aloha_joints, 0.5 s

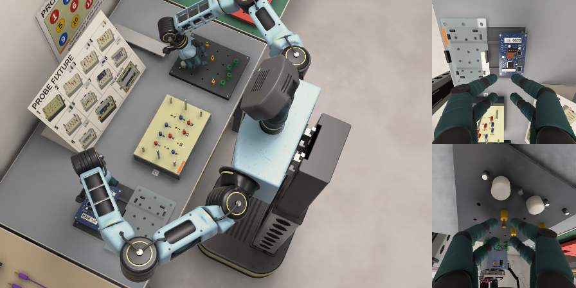R joints 92 45 -120 85 -79 91 -78, 411 -314 36, -46 -20 -86, 41 -91 -1, 19, tips 18 -18 131, 19 18 131, -19 17 131, -19 -17 131. L joints 117 63 -118 106 -80 83 39, 461 299 179, 0 0 -100, 100 -2 0, 22, tips 19 19 131, 19 -19 131, -19 -19 131, -19 19 131. Torso joints 768. Base. Camera 11 568 1672, 12 -34 -93, -91 -42 4
[2.043, 1.102, -2.066, 1.853, -1.393, 1.447, 0.673, 0.20, 0.019, 0.019, 0.131, 0.019, -0.019, 0.131, -0.019, -0.019, 0.131, -0.019, 0.019, 0.131, 1.599, 0.788, -2.088, 1.477, -1.372, 1.591, -1.367, 0.17, 0.018, -0.018, 0.131, 0.019, 0.018, 0.131, -0.019, 0.017, 0.131, -0.019, -0.017, 0.131, 0.768, 0.000, 0.000, 0.000]

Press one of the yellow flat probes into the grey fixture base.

[2.043, 1.102, -2.067, 1.854, -1.393, 1.447, 0.673, 0.20, 0.019, 0.019, 0.132, 0.019, -0.019, 0.131, -0.019, -0.019, 0.131, -0.019, 0.019, 0.131, 1.583, 0.784, -2.091, 1.470, -1.383, 1.572, -1.367, 0.13, 0.019, -0.013, 0.131, 0.019, 0.014, 0.131, -0.019, 0.012, 0.131, -0.019, -0.013, 0.131, 0.768, 0.000, 0.000, 0.000]
